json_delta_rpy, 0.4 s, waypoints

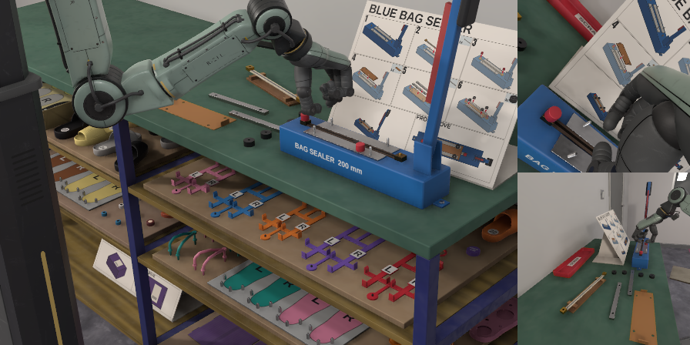R 478 -234 107, 2 -14 -99, 100 0 2, 7, tips 22 37 127, 24 76 129, 8 52 89, -13 49 79. Base. Camera -673 -1318 795, 59 66 -46, 73 -68 -5

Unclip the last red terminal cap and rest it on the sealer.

{"arm": {"position": {"x": 7.5, "y": 60.6, "z": -27.6}, "rotation": {"roll": 8.0, "pitch": 1.0, "yaw": 0.0}, "grip": 0.10, "thumb": {"thumb_x": 0.0, "thumb_y": -3.0, "thumb_z": 1.2}, "index": {"index_x": -0.8, "index_y": 2.2, "index_z": 1.4}, "middle": {"middle_x": -0.1, "middle_y": 0.1, "middle_z": 1.3}, "ring": {"ring_x": 0.0, "ring_y": -0.2, "ring_z": 0.9}}, "base": {"forward": 0.1, "left": 0.0, "turn_left": 0.0}}
